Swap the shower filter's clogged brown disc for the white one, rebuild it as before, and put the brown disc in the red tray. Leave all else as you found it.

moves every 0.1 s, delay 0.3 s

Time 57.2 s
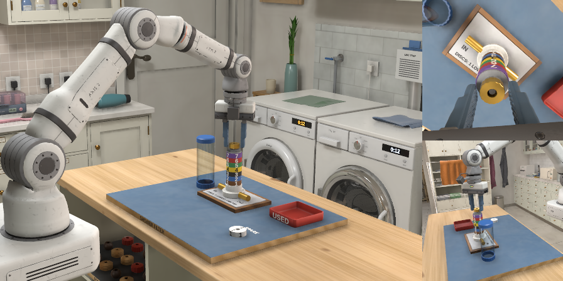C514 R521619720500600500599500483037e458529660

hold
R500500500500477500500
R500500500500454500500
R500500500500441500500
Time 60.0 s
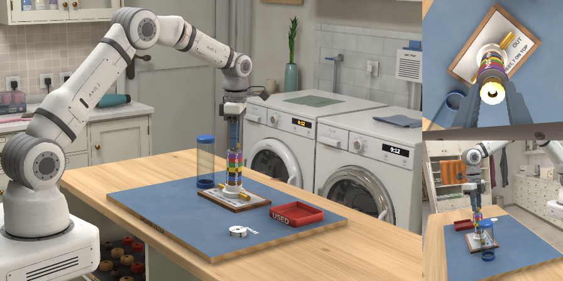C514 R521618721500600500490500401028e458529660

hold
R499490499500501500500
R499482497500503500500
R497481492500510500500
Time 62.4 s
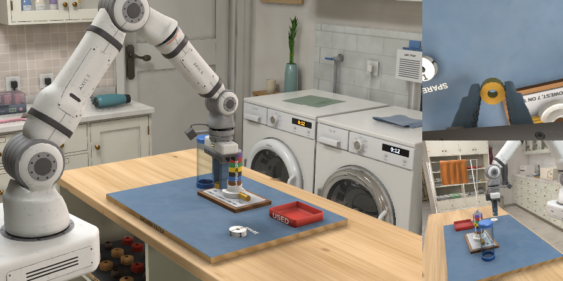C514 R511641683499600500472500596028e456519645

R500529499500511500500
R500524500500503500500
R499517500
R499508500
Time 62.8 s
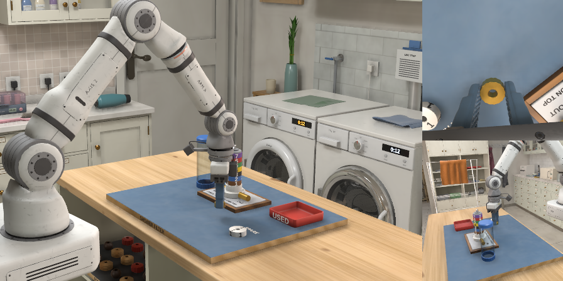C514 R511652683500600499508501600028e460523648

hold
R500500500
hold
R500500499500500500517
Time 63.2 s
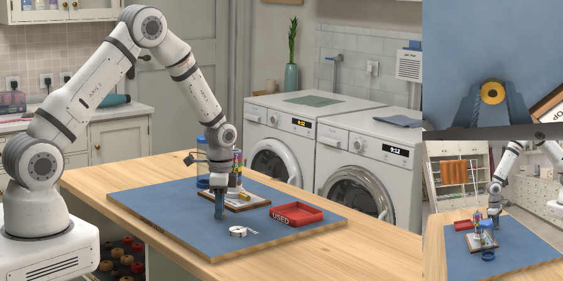C514 R511659683500600500509500600028e463527650

hold
hold
hold
hold
hold
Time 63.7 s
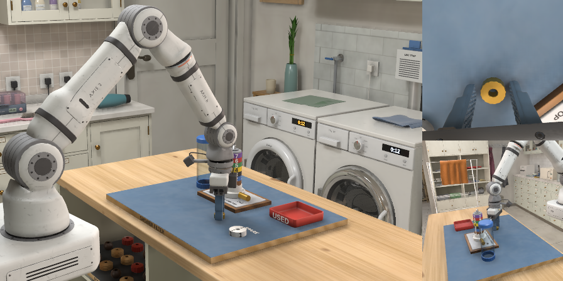C514 R511659683500600500509500600044e463527650

R500490500500504500500
R500480501501509501500
R500468503501517503500
R501463507502524507516
R504463516506532513500
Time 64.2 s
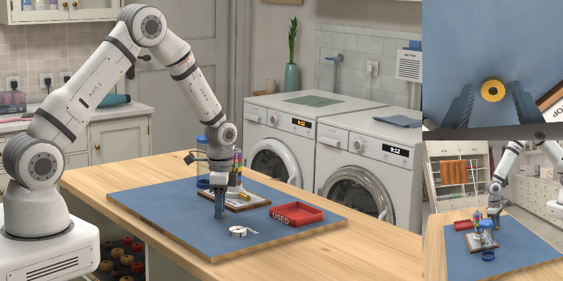C514 R511656683500600500513500599045e463527650

R506468524511538520500
R508471530516541522500
R509471533520542521500
R511470534524542518500
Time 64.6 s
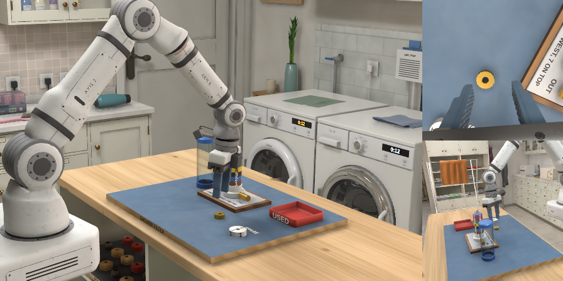C514 R512642687488599508548499588050e460522646

R513470533526542514500
R515472530525539509500
R514475525522534506500
R512481517517526503500
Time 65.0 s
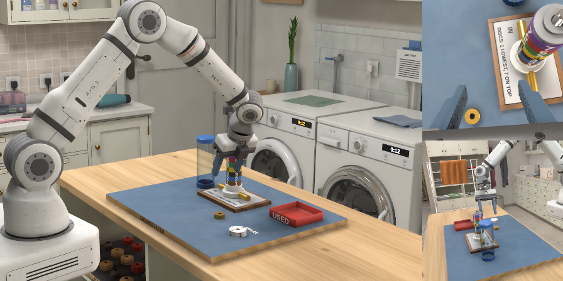C514 R516630701477585546589499546061e464523641

R509488511512518501500
R504494506506509499500
hold
hold
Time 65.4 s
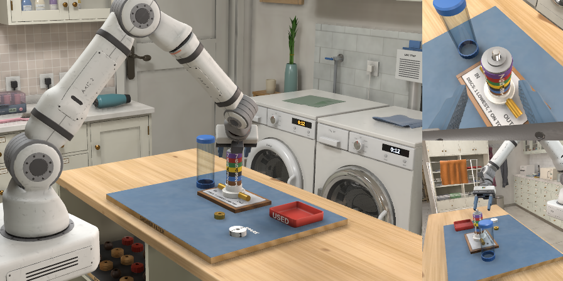C514 R521621710498566575600500502061e460519637

hold
R500507503
R500515508
R501526514
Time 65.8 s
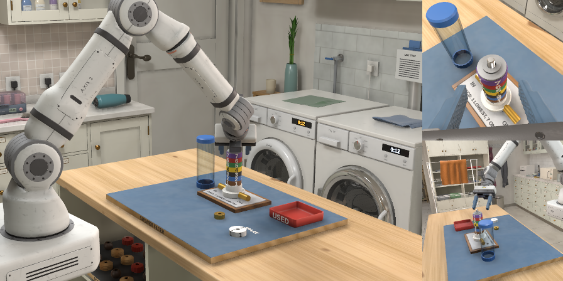C514 R521620711501564576600500499061e460519637

R501533517
R500535518
R500532517
R500524513
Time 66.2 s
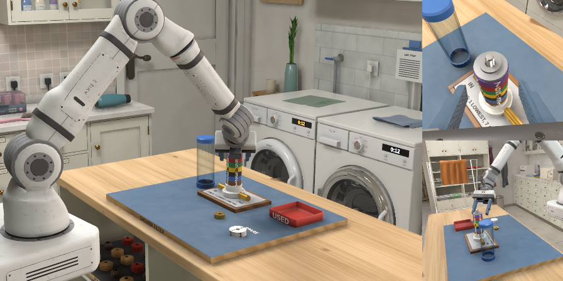C514 R521629716501565576600500499061e465524641

R500516509
R500507504
R500502501
hold
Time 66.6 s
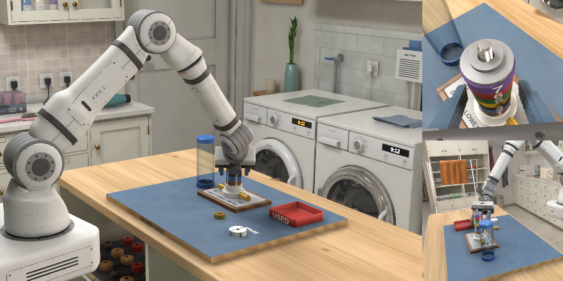C514 R521640721501565576600500499061e469530646

hold
R500500500500500501471
hold
R500499500
hold
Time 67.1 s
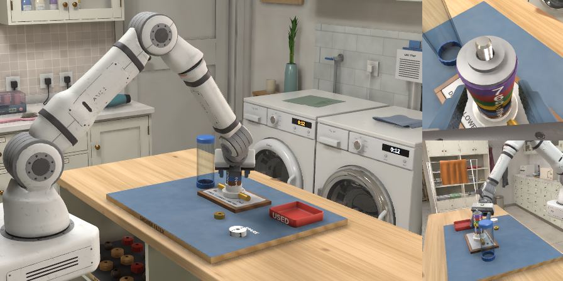C514 R521641722501565576600500499061e470531647

hold
hold
hold
hold
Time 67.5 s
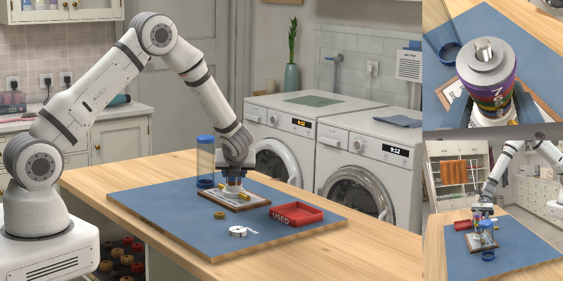C514 R521641722500565576600500499044e470531647

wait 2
R500489500
R500477500
R500460500
R500449500
R500444499
R499447499
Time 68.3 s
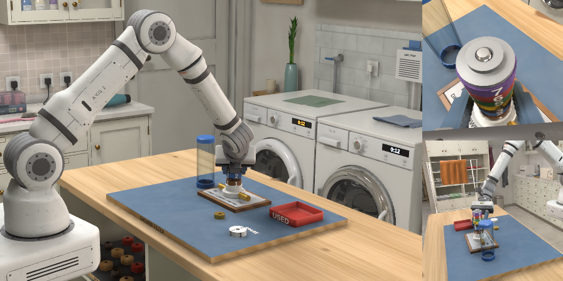C514 R521635722500565576600500499044e466527645

R492460496
R483474492501499500500
R468488486501497500500
R457496481500496500500
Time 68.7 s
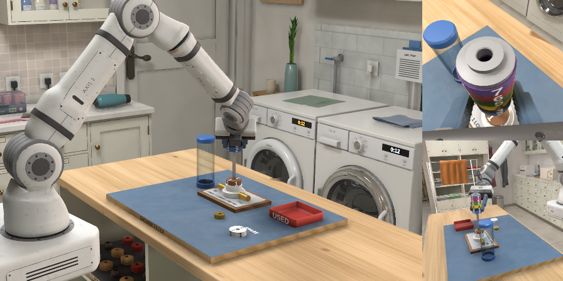C514 R521616722501565576600500499044e459519641

R450504478500496500500
R452510479500496500500
R464525484
R477541490
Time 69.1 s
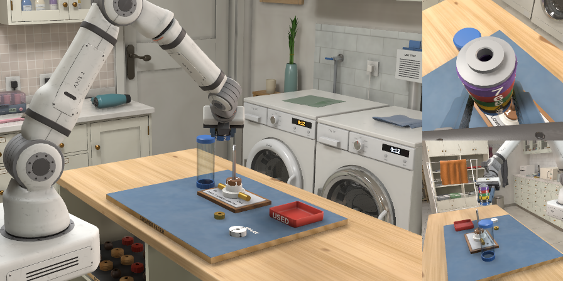C514 R510609717498564577600500502044e449512635

R490553495
R497557498500499500500
R499558499
R499557500
